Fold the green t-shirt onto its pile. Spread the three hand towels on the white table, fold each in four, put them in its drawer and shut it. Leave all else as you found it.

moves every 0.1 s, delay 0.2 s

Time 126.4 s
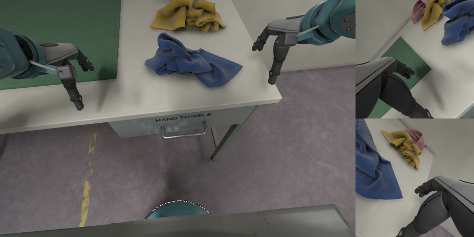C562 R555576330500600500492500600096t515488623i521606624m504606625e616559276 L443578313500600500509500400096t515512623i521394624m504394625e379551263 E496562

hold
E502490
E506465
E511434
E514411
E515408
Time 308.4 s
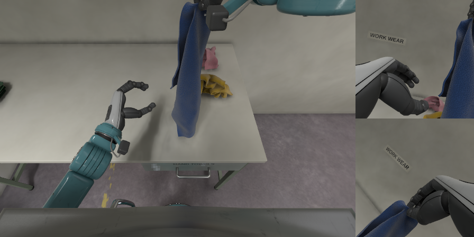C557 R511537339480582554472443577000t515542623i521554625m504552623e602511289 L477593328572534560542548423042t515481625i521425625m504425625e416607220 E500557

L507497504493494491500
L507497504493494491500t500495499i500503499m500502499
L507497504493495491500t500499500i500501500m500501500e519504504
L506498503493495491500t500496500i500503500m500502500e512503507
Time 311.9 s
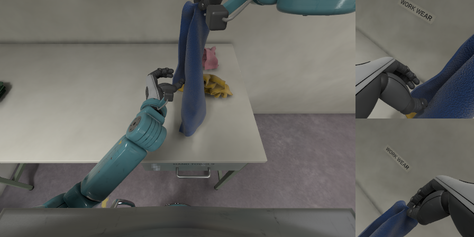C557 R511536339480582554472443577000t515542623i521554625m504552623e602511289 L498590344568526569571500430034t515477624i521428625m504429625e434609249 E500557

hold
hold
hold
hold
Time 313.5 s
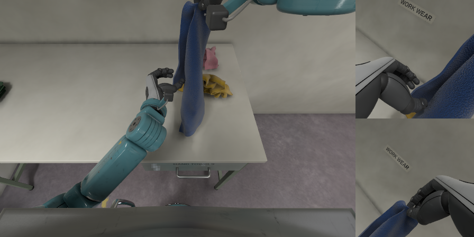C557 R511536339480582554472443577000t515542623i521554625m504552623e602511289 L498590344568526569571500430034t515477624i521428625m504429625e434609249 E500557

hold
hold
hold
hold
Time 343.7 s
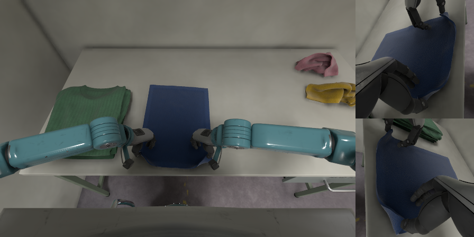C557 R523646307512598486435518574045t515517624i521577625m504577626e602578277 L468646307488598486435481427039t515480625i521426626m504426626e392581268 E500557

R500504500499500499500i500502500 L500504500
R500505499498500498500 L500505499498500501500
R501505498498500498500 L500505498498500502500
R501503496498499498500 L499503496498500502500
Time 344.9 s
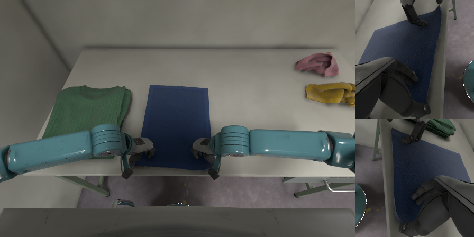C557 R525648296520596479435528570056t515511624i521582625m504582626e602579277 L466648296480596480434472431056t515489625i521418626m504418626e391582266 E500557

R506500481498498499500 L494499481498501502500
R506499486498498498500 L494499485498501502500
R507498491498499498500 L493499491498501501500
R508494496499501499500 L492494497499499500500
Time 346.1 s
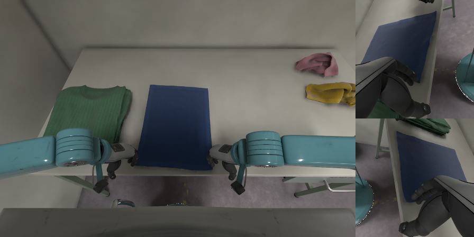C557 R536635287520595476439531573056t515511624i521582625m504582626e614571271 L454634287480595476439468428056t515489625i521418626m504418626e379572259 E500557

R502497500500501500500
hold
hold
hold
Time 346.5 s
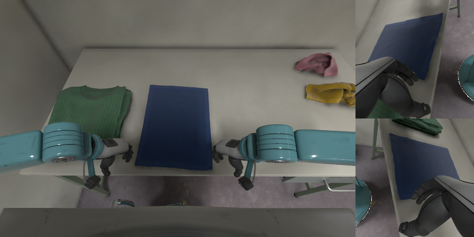C557 R539630287518595476442530575056t515511624i521582625m504582626e617568270 L452630288481595476441469425056t515489625i521418626m504418626e377569259 E500557

hold
B500499500
B500495500
B500488500
R501500500 B501480500
B501473499
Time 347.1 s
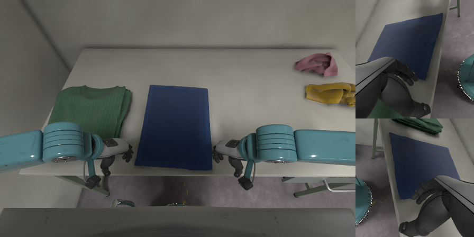C557 R539630287519595476442531575056t515511624i521582625m504582626e617568270 L452630288481595476441469425056t515489625i521418626m504418626e378569259 E500557

B501467499
B501462499
B501457499
B501451499
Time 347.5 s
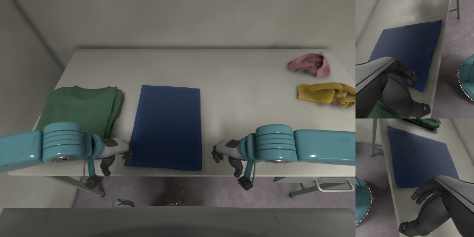C557 R539630287519595476442531575056t515511624i521582625m504582626e617568270 L452630288481595476441469425056t515489625i521418626m504418626e378569259 E500557

B501446499
B501442499
B501439499
B501436499
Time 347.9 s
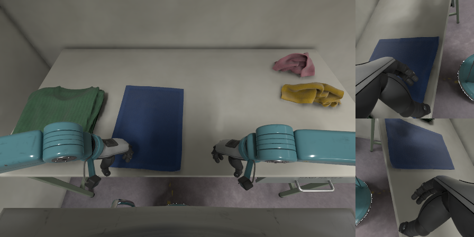C557 R539630287519595476442531575056t515511624i521582625m504582626e617568270 L452630288481595476441469425056t515489625i521418626m504418626e378569259 E500557

B501433499
B502430499
B502429498
B501428498
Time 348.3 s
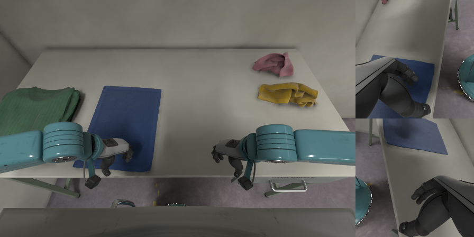C557 R539630287519595476442531575056t515511624i521582625m504582626e621568270 L452630288480595476441469425056t515489625i521418626m504418626e382569259 E500557

B501428499
B502428499
B502429499
B501431498
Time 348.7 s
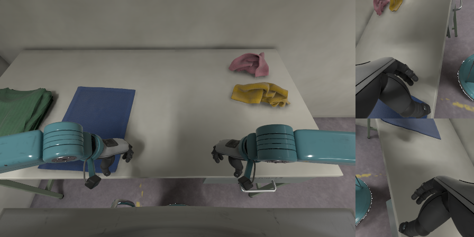C557 R539630287519595476442531575056t515511624i521582625m504582626e617568270 L452630288480595476441469425056t515489625i521418626m504418626e377569259 E500557

B501434498
B501437499
L499500500 B501440499
B501443499
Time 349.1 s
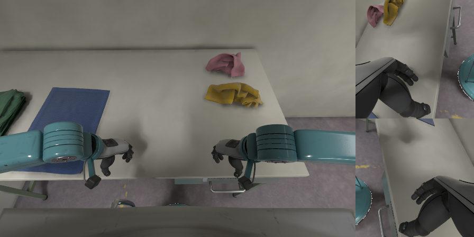C557 R539630287518595476442531575056t515511624i521582625m504582626e620568270 L452630288480595476441469425056t515489625i521418626m504418626e381569259 E500557

B502448499
B501453499
B501458499
B501464500
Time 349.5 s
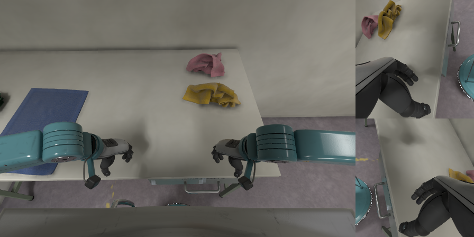C557 R539630287518595476442530575056t515511624i521582625m504582626e616568270 L451630288480595476441469425056t515489625i521418626m504418626e377569259 E500557

B501470500
B500476499
L499500500 B500483499
B500490500
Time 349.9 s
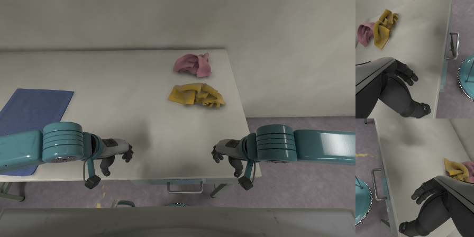C557 R539630287518595476442530575056t515511624i521582625m504582626e616568270 L451630288480595476441469425056t515489625i521418626m504418626e377569259 E500557

hold
hold
hold
hold
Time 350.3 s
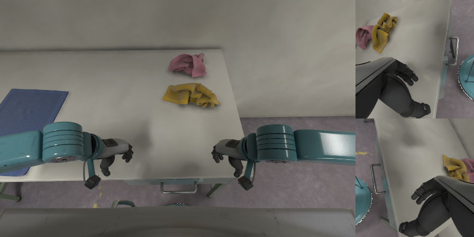C557 R539630287518595476442530575056t515511624i521582625m504582626e616568270 L451630288480595476441469425056t515489625i521418626m504418626e377569259 E500557

hold
hold
hold
hold
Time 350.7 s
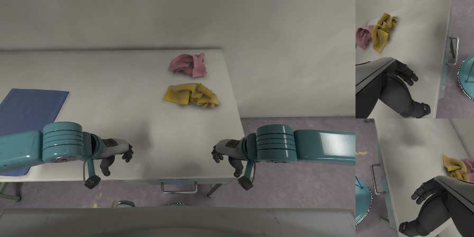C557 R539630287519595476442531575056t515511624i521582625m504582626e616568270 L452630288480595476441469425056t515489625i521418626m504418626e377569259 E500557

R499500499499501501500
R495500495497503504500
R490500490493507508500
R484498485489511512500
R478496481484515516500
R473492478480519519500e504502492
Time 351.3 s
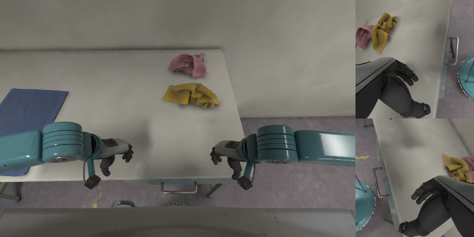C557 R537630286514595472443531576056t515511624i521582625m504582626e617569269 L452630288480595476441469425056t515489625i521418626m504418626e377568259 E500557

R470486477475523522500e505501490
R467478479470528525500e506502487
R465470484465533527500e507503485
R467462492460536528500e507503484
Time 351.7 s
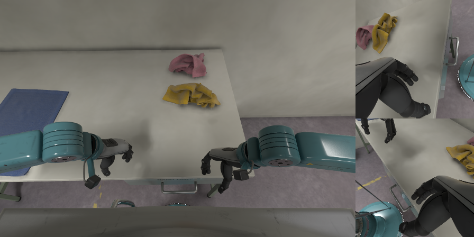C557 R524626275476581446456540580056t515511624i521582625m504582626e618570266 L452630288480595476441469425056t515489625i521418626m504418626e377569259 E500557

R471456503455539529500e508502482
R479452516450542530500e508501481
R489452531446544531500
R500455543442544531500
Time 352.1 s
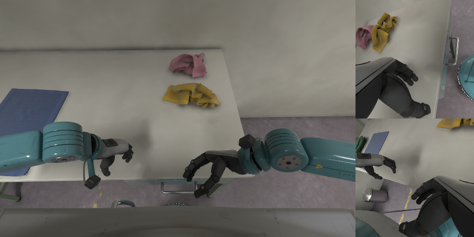C557 R510612271429534439472565570056t515511624i521582625m504582626e621571259 L452630288480595476441469425056t515489625i521418626m504418626e377568259 E500557

R509458549439541532500e504504481
R516462548437536535500e501508480
R522470546437531537500e500510479
R529479544437528538500
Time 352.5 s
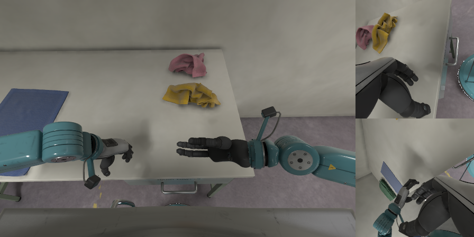C557 R506587290408461508462591513056t515511624i521582625m504582626e624571251 L452630288480595476441469425056t515489625i521418626m504418626e377568259 E500557

R534489540438526540500
R537498534441524541500
R538505527444523541500
R537511520447521541500
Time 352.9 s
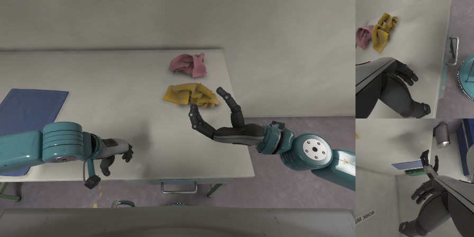C557 R520577312453465581416545470056t515511624i521582625m504582626e624575243 L452630288480595476441469425056t515489625i521418626m504418626e377568259 E500557

R534515513450520540500e501500482
R531516507454520539500e502499483
R527516502459519536500
R524516498464518533500
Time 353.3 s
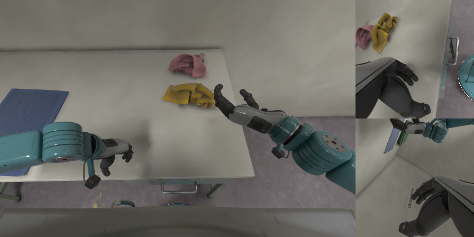C557 R537584322487523596404471494056t515511624i521582625m504582626e624576234 L452630288480595476441469425056t515489625i521418626m504418626e377569259 E500557

R520515496468517530500
R517513494472515526500
R513510494477513522500
R510508494481511518500
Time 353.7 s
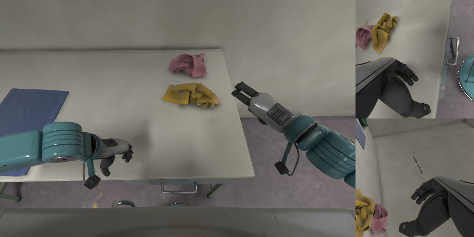C557 R547592321487566574433439543056t515511624i521582625m504582626e624575227 L452630288480595476441469425056t515489625i521418626m504418626e377568259 E500557

R508506495485508514500
R506504496490506510500
R503503498495504505500
hold
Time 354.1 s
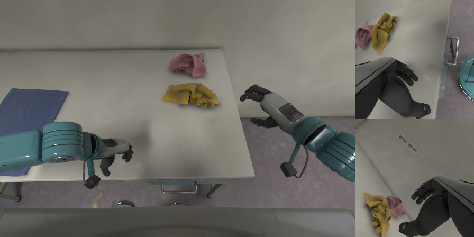C557 R552596317477580555459441569056t515511624i521582625m504582626e625574224 L452630288480595476441469425056t515489625i521418626m504418626e377568259 E500557

R500500500500500500500
hold
hold
L504498509501502499500
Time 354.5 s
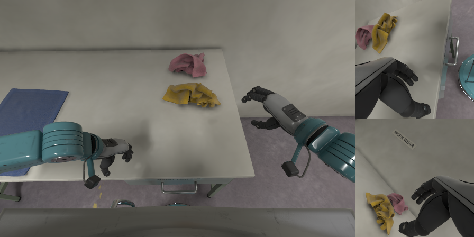C557 R552597317475582552464442574056t515511624i521582625m504582626e625574222 L452630288480595476441469425056t515489625i521418626m504418626e377568259 E500557

L508496519502504498500t500499500
L511494526503505498500
L513493529503506498500i500501500m500501500
L514492533503506497500
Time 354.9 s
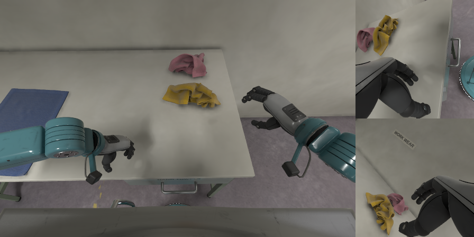C557 R553597317475582552464442573056t515511624i521582625m504582626e625574222 L453629292481596478439471427056t515488625i521418626m504418626e379569261 E500557

L515492536503505497500
L516491539503505497500t500499500i500501500
L517491541503505498500t501500500
L518490543503505498500t501496499i500503499m500502499
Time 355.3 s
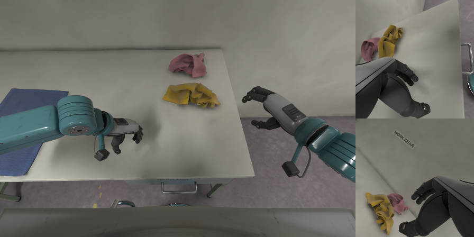C557 R552597317475582552464442573056t515511624i521582625m504582626e625574222 L459626305483597483432476431054t515488625i521419626m504419626e384570269 E500557

L519490543504506497500t500498500i500501500
L519490544504506497500t500497500i500502500m500502500
L519490546503505498500t499500500i500500501m499500500e525494525
L519490546503505498500m500501500e527492525
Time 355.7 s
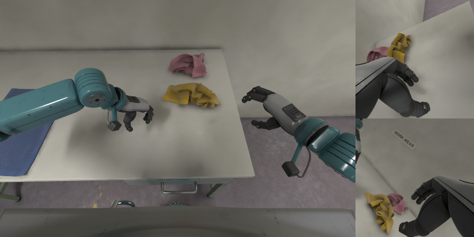C557 R552597317475582552464442573056t515511624i521582625m504582626e625574222 L467622324485598488426481436050t516485624i521421625m504420625e392571279 E500557

L519490545504505497500
L518490544504505497500i500501499
L518490543504505498500t500499500i500502499
L517491541503505498500i500501500m500501500
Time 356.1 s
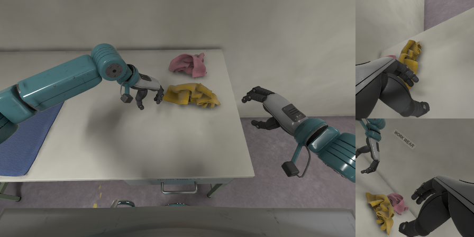C557 R552597317475582552464442573056t515511624i521582625m504582626e624574222 L475618343488599493420486441049t515485624i521421626m504421625e404568289 E500557

L516491539503505497500m499500500
L515492536504505497500t501496500i500503500m500501500
L514492534504505498500t501500500i500501500m501500500
L512494530504505498500t500499500m500501500
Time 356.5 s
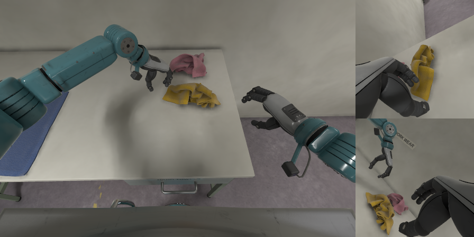C557 R552597317475582552464442573056t515511624i521582625m504582626e624574222 L482614361491600498416492447047t515484624i521422626m504422625e418565297 E500557

L510494526504505498500m500500501
L508496521503505498500m500502500
L507496517503505498500
L504498510
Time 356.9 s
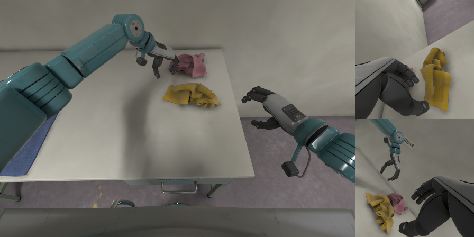C557 R552597317475582552464442573056t515511624i521582625m504582626e624574222 L488611374495600503411497454045t515483624i521424626m504422625e432560302 E500557

hold
hold
hold
hold
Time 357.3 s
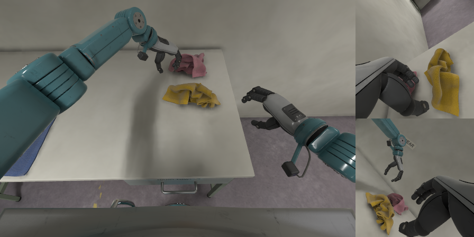C557 R552597317475582552464442573056t515511624i521582625m504582626e624574222 L490610379497600506409500458044t515483624i521424626m504424625e440557303 E500557

R500504501e498507500 L500505500e499507500
R500512501e491523494 L500512500e499519500
R500521502499500500500e487535492 L500520500e499529500
R500529502498500500500e490532495 L500526500e500533500
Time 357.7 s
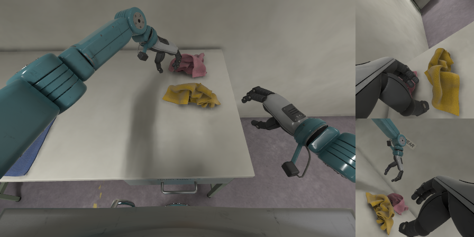C557 R552597317475582552464442573056t515511624i521582625m504582626e624575222 L490610379497600506409500458044t515483624i521424626m504424625e439558303 E500557

R501531502498500500500e496525500 L500527501e501532501
R501528502498500500500e499521502 L500524500e499530502
R500525502e500520503 L500520500e497528502
R499524502499500500500e500519503 L500519500e497528502
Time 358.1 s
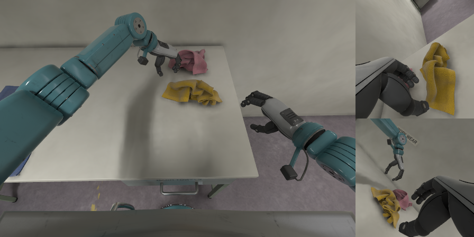C557 R553600315475583550464444574056t515511624i521582625m504582626e620581218 L490613377497600506410500457044t515483624i521424626m504424625e439564301 E500557

R500523501498500500500e501518504 L500518500e497527502
R500524502498500500500e501519503 L500519500e497527502
R500524502498500500500e501519503 L500518500e497527502
R500524502498500500500e501519503 L500518500e497528502
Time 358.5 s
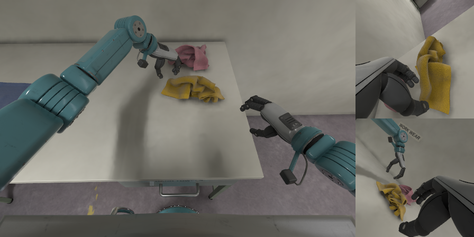C557 R553603313475584548464446576056t515511624i521582625m504582626e620579216 L490613374497600506409500458044t515483624i521424626m504424625e438567299 E500557

R500524501498500500500e501519503 L500517500e497529503
R500520501e502518504 L500514500e497529503
R500511501499500500500e502511503 L500507500e498520502
L500501500e500508500
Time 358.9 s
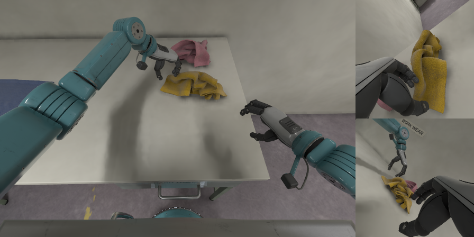C557 R553605310475585546464448577056t515511624i521582625m504582626e620579214 L490612370497600506409500458044t515483624i521424626m504424625e437570296 E500557

hold
L500501499
hold
hold
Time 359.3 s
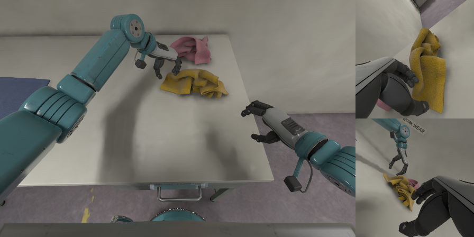C557 R553603309475586545464449578056t515511624i521582625m504582626e621578214 L490609369497600506409500457044t515483624i521424626m504424625e436571295 E500557

hold
L499506499500502499500i500501500
L498512498499504499500t500496500i500504500m500501500
L498517498499505499500t500498500i500503500m500502500
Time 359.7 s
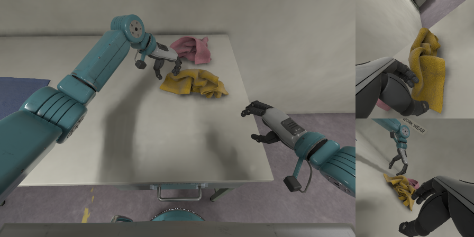C557 R553603309475586545464449578056t515511624i521582625m504582626e621578214 L490610369497600506409500458044t515483624i521424626m504424625e436571295 E500557

L499517498499504499500t500496500i500503500
L499516499500503500500t501490499i500506499m500504500
L499514500500502500500t500499500i500500499m500501500
L500514500i500498500
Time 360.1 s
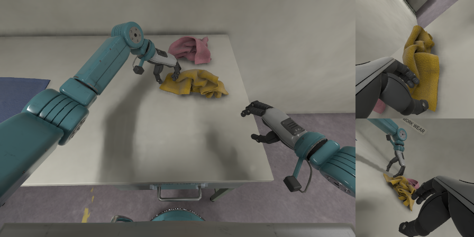C557 R553603309475586545464449578056t515511624i521582625m504582626e621578214 L489616368499600505407501463039t515480624i521427626m504425625e437572295 E500557

L500512500
L500510500
L500508500
L500505500t500501500
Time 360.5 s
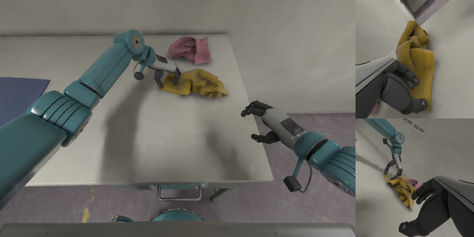C557 R553603309475586545464449578056t515511624i521582625m504582626e621578214 L489621368499600505406501465037t515478624i521427625m504427625e438573294 E500557

hold
hold
Lt500497500i500501500
Lt500492499i500504500m500502500
Lt501487498i500508499m500504499
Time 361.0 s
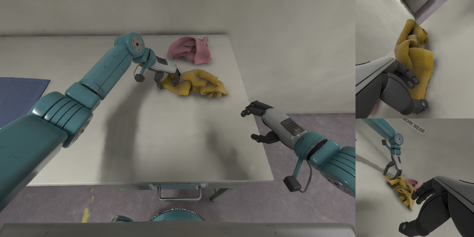C557 R553603309475586545464449578056t515511624i521582625m504582626e621578214 L489623368499600505406501465037t515479624i521428625m504427625e439574294 E500557

Lt501487497i500509498m500505499
Lt501488497i500509498m500506499
Lt500494499
Lt500496500i500504500m500503500
